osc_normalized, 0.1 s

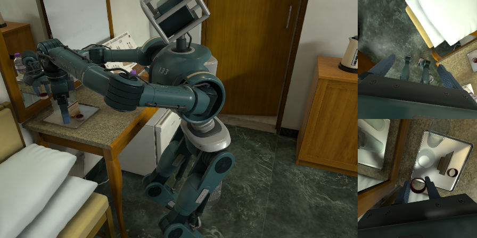R 587 -468 920, -7 -25 -97, -98 21 1, 39. L 474 81 1090, 0 0 -100, 0 -100 0, 110. Base. Camera 423 1006 1580, -30 -80 -53, -93 36 0

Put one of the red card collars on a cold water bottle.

[0.000, -0.001, 0.057, 0.000, 0.000, 0.000, 0.38, 0.000, 0.000, 0.058, 0.000, 0.000, 0.000, -1.00, 0.000, 0.000, 0.000]
